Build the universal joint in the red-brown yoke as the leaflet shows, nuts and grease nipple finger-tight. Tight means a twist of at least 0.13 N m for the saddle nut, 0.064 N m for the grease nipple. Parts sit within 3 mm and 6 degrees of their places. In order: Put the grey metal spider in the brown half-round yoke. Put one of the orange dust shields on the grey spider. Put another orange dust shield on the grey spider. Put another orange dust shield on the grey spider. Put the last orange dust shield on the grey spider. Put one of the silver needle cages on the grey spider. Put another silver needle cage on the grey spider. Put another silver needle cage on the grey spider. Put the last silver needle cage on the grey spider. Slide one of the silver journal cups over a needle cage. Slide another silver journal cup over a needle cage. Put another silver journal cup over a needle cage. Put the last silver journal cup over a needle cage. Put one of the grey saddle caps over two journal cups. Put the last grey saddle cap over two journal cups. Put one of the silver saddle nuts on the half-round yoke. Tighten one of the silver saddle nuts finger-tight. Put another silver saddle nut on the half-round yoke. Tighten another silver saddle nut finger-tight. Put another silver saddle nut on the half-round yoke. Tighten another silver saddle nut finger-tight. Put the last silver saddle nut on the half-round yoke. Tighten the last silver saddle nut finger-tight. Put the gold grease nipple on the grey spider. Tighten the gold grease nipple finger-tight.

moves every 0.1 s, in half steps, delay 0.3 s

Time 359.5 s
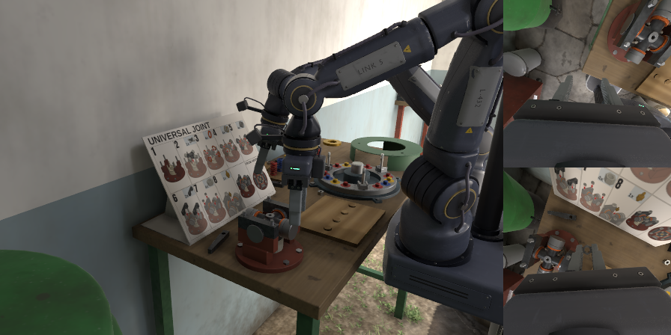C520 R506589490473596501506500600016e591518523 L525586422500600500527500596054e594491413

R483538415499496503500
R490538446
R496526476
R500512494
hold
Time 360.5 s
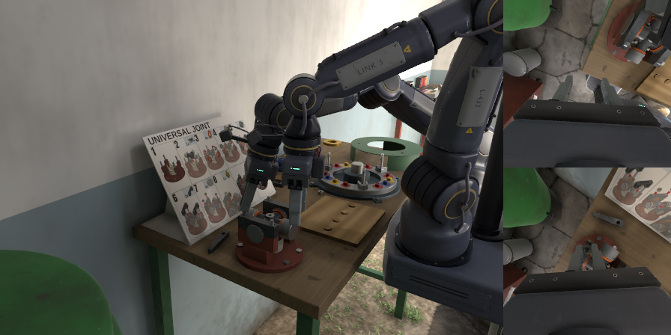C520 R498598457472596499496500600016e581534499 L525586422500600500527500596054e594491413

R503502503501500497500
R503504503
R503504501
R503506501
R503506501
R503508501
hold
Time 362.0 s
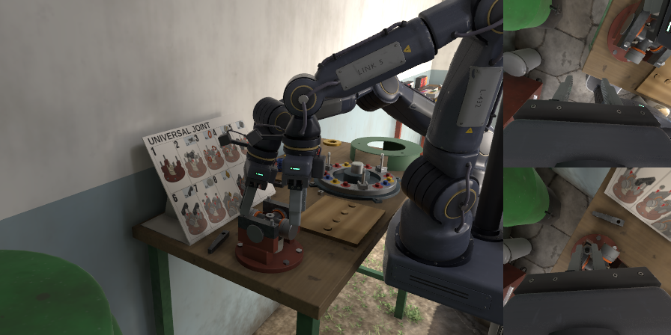C520 R498601458473596499496500600016e581535498 L525586422500600500527500596054e594491413

hold
hold
hold
R504494501
R504490501
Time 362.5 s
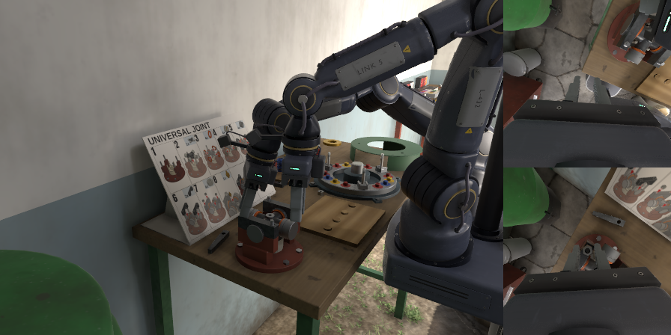C520 R498601458473596499496500600027e581536498 L525586422500600500527500596025e594491413

R503476503
R504458505
R507444521e507480521 L501498502500496500500
R515440548 L498498507500488500500
R522450581500506500500 L490498519500468500500
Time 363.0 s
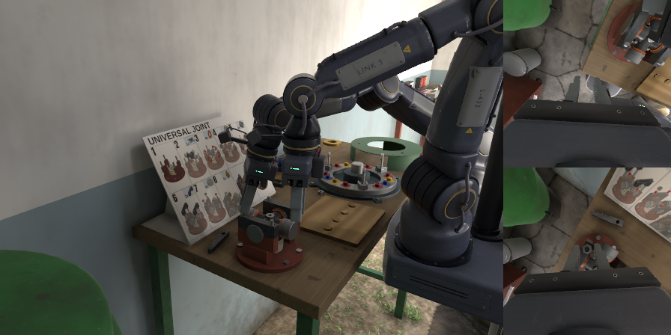C520 R498598458473596499496500600027e581535498 L525586422500600500527500596025e594491413

R529464611500514500500 L481498530500446500500
R533480628501522497500 L475500538500430500500
R534492639503532497500 L471500544501420502500
R535500636505538496500 L469500545501418502500
R535504634506542498500 L469500545500418500500
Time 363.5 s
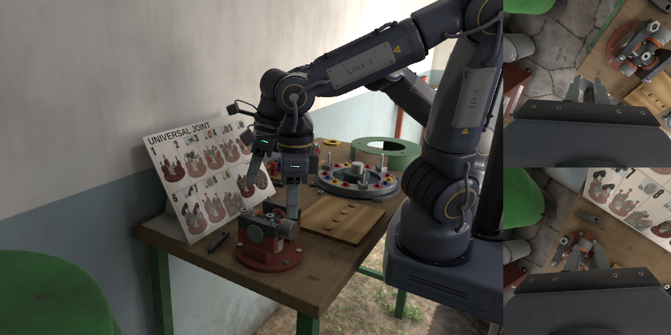C520 R503586476473596501502500600027e586524511 L522586426501600500500500600025e591492412

R532506633504542501500 L471500544500418500500
R532508637504542501500 L470502547500414500500
R533510635504542501500 L469502545501414502500
R531512635507542502500e524492544 L469504545500414500500
R530514634508542504500 L470506547500414500500
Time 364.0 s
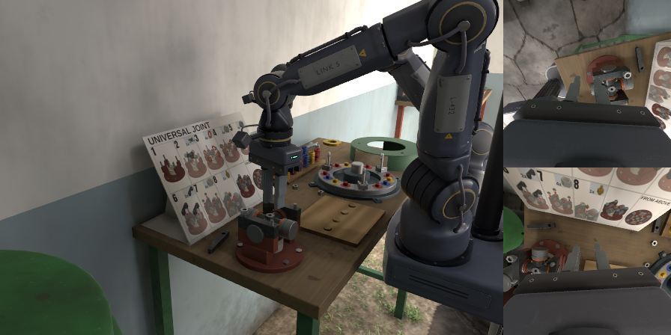C520 R511587511477596513536496593027e596513527 L513586438501600500433501574025e579494409

R528516634506540504500 L468508547500412500500
R528516632506540506500 L468512547501410502500
R527518637508542506500 L469518545499406503500e442524510
R526520635509542507500 L473526539498414501500
R525522636507540508500 L480534528500428500500
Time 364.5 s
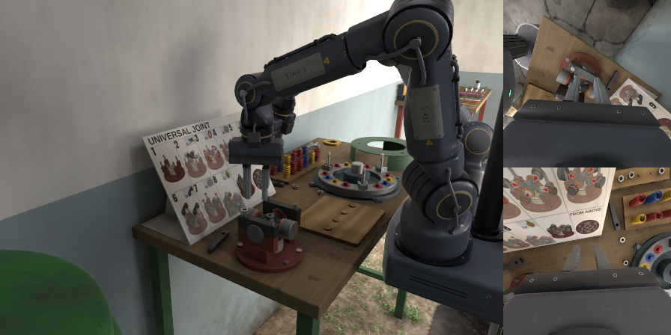C520 R518591546482595525567494574027e603511538 L504588450501600500400501507025e565499408

R523526636508540510500 L490534519501450502500
R520528635508540512500 L499524509501474502500
R518530634510538511500 L501514504
R514534635510534509500
R506542631507526508500 L502500499
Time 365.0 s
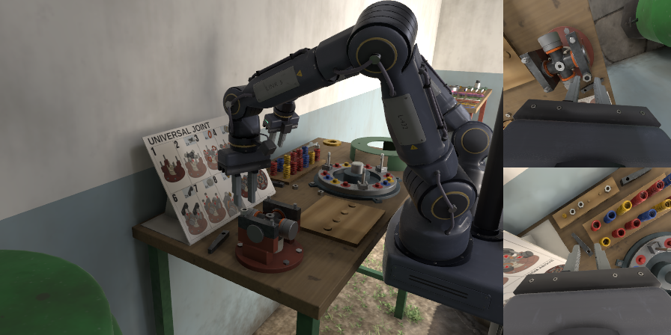C520 R524597581487592537590495544027e604513546 L499596458500600500414500448025e553504411

R497548624505514507500
R487556608
R478564588501502502500
R475562555
R482556532
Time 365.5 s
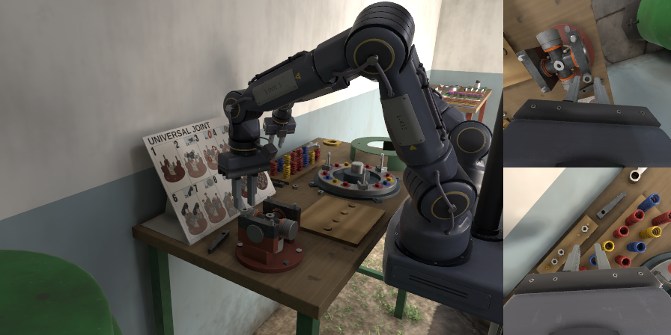C520 R525608614490588546597500522027e598525556 L499597458500600500415500447025e553504412

R490542514
R498528507
R501512502
R502504499
hold
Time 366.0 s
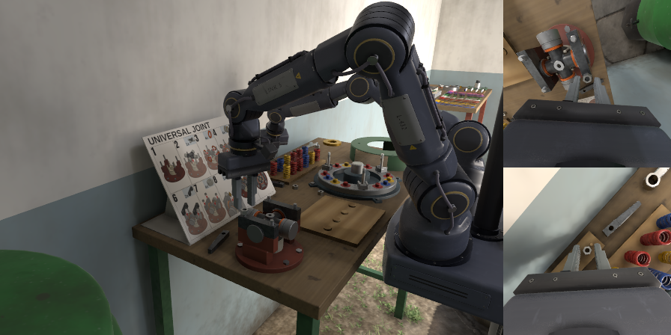C520 R521622626490589545598500522027e592543563 L499597458500600500415500447025e553504412

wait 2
L502502499
L502508499
L502516499500498500500
L502518499
L504514501
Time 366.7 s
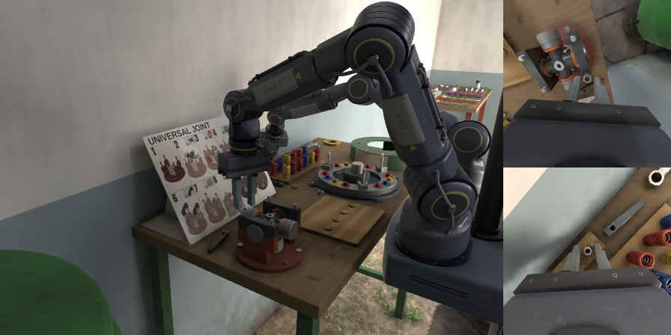C520 R521624626490588546598500522027e591545563 L499597458500600500415500447025e553504412

L504506501
L502502499
hold
hold
hold
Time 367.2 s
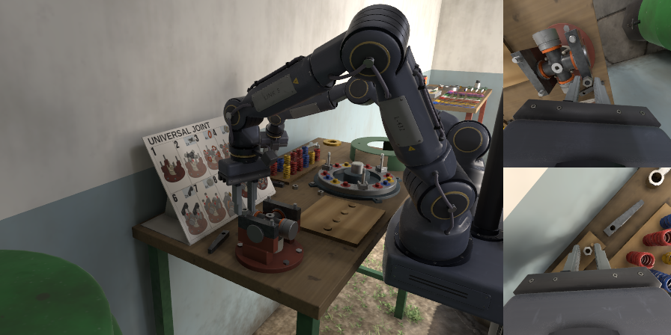C520 R520624626490588545598500522027e591545563 L499601458500600500416500446025e551505412

L504498499500500500484
hold
hold
L503498501
L503498501500508500500
L503500501500548500500
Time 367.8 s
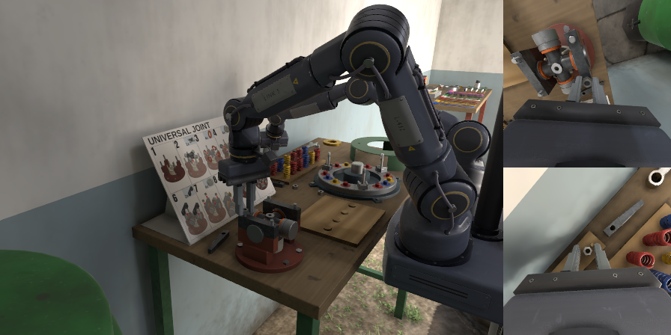C520 R520624626490588545598500522027e591545563 L499601457500600500416500446017e551505412

L503500501502594499500e489512487
L503500501502618499500
L503500501500622500500
L503500501500626500500e487516481
L504500501502624499500
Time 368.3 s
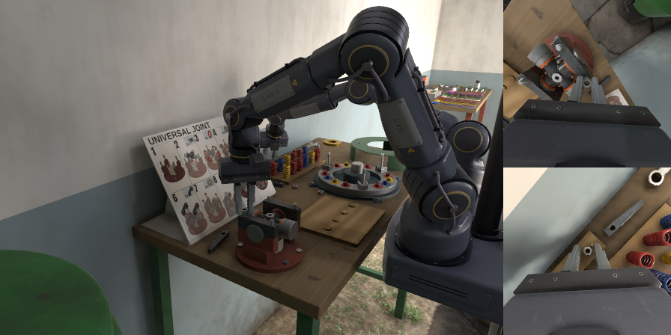C520 R520624626490588546598500522027e591545563 L499601457500600500401500486016e550506411

L504500501502624499500
L504500501500624500500
L504500501500622500500e484520480
L504500501500622500500
L504500501500624500500
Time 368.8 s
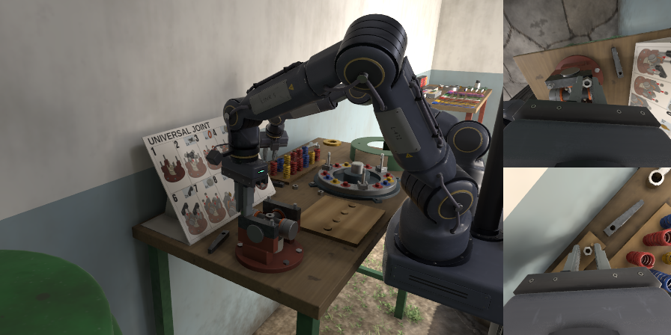C520 R520624626490588545598500522027e591545563 L498601458500600500443500582016e548509407

L504500499500622500500e484522480
L504500499500622500500
L504500499500622500500
L504500499500626500500e482530479
L504500499500622500500
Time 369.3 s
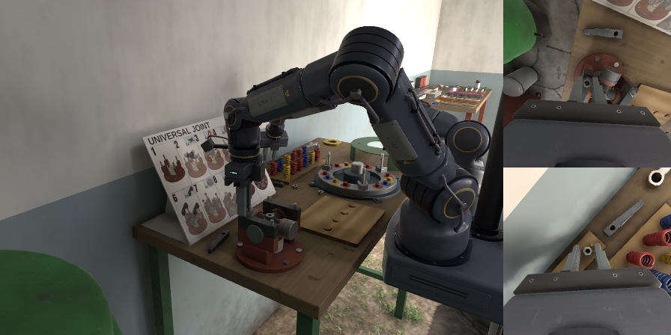C520 R520624626490588545598500522027e591545563 L498601458500600500546500589016e546513402

L503500497500622500500
L503500497500622500500e482534479
L503500497500622500500
L501500497500624500500e480538479
L501498497500622500500
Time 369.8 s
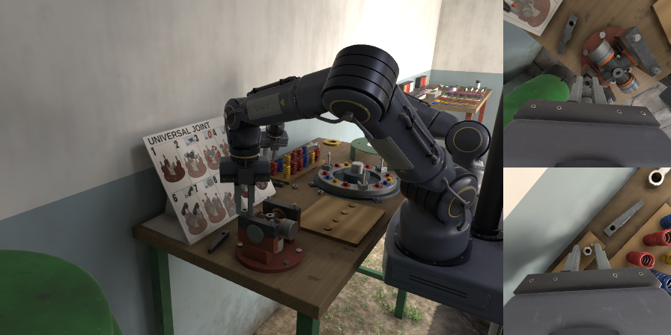C520 R521624626490588545598500522027e591545563 L498601458500600500600500499016e542519397

L501498497500622500500e481538481
L501498497501624502500
L502498499501614502500e482538485
L502498499500572500500
L502498499500532500500
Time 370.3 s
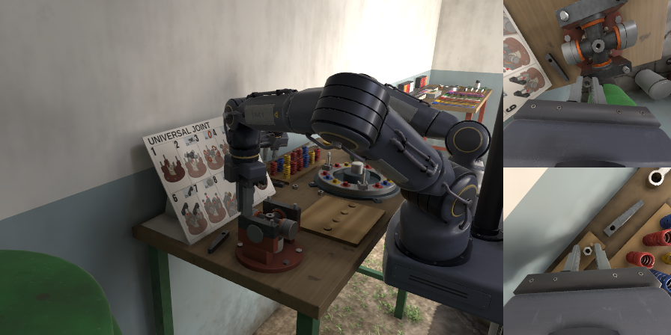C520 R521624626490588545598500522027e591545563 L499601458500600500544500410016e538528391

hold
hold
L502498499500498500510
L502498499501498502508
hold
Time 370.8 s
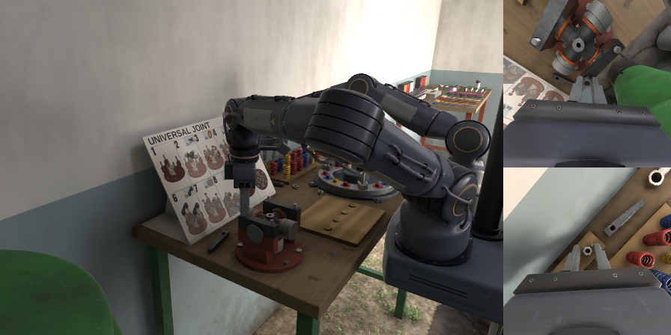C520 R520624626490588545598500522027e591544563 L499601458500600500502500400016e536533389

L502498499500500500500
hold
hold
L502498499500492500500
L502498499500452500500
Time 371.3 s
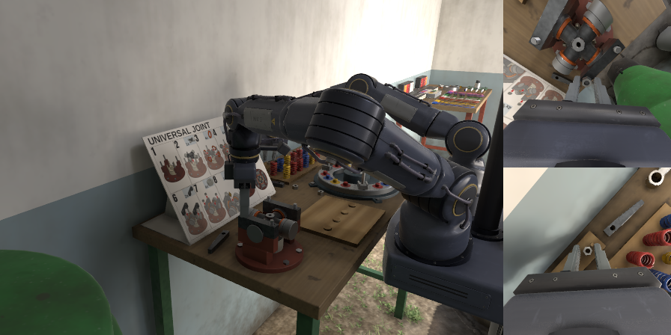C520 R520624626490588546598500522027e591545563 L499601458500600500502500400024e536533389

L503498501500408500500e509476514
L503498501500382500500
L504498499498376501500e513468519
L502496499498378501500
L503498501500378500500
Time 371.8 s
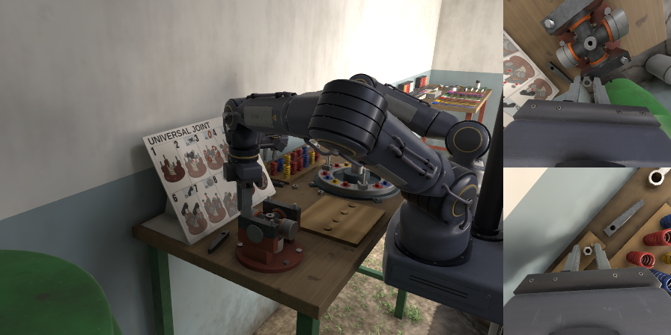C520 R520624626490588546598500522027e591545563 L498602458500600500544500410024e537530390

L502498499500378500500e511472519
L504498499500378500500
L504498499500376500500
L503498501500378500500e510476522
L503498501500376500500
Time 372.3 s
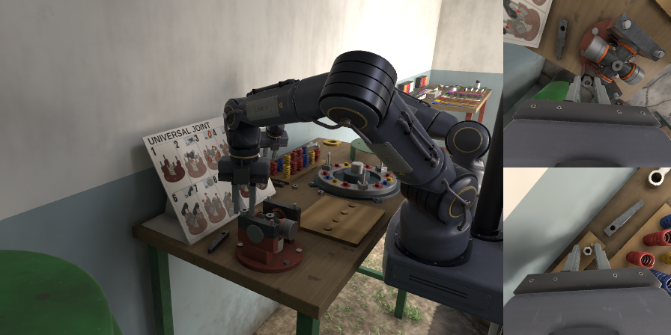C520 R520623626490588546598500522027e591545563 L498601458500600500600500497024e541521395

L503498501500378500500e507482519
L504498499500376500500
L504498499500378500500
L502498499500378500500e507486519
L503498501500376500500
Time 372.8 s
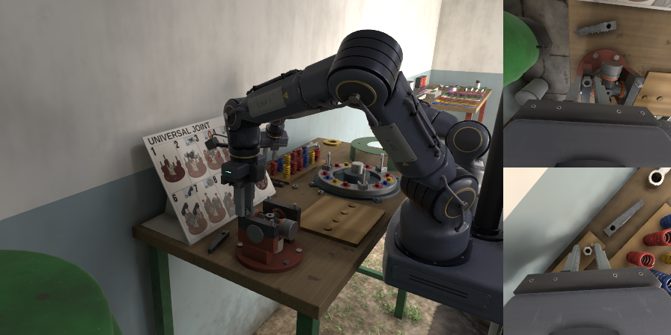C520 R520624626490588546598500522027e591545563 L499601458500600500548500588024e545514401

L502498499500378500500
L502498499500380500500e506488517
L502498499500376500500
L502498499500378500500
L503498501500378500500e503492516
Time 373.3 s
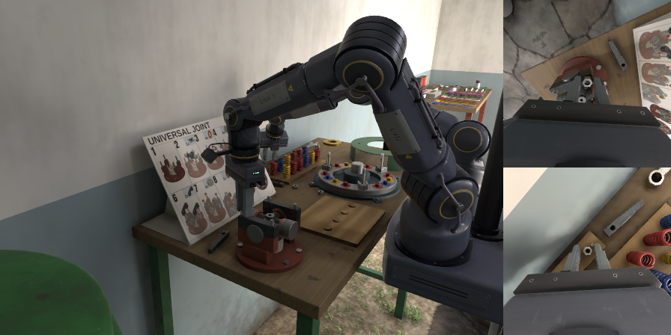C520 R520624626490588545598500522027e591545563 L499601458500600500444500583024e548510406

L503498501500378500500
L502498499500376500500
L502498499500384500500
L504498499500424500500
L504498499500470500500
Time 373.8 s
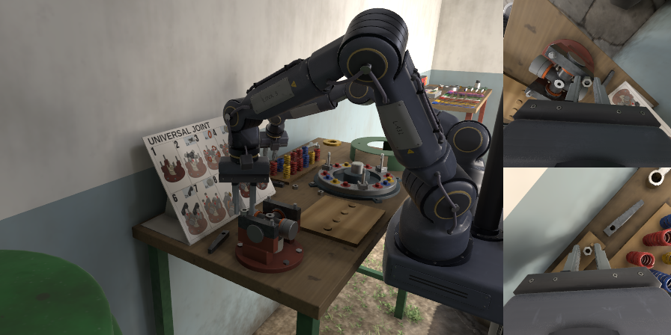C520 R520624626490588546598500522027e591545563 L498601458500600501400501490024e550507410

hold
hold
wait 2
L503500501
hold
L503498501
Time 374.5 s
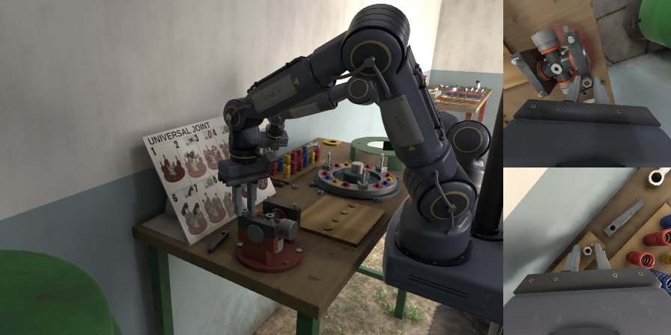C520 R520624626490588545598500522027e591545563 L499601458500600501415501448024e551505412

hold
hold
L503498501500500500485
hold
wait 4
L504498501500526500500e493508492
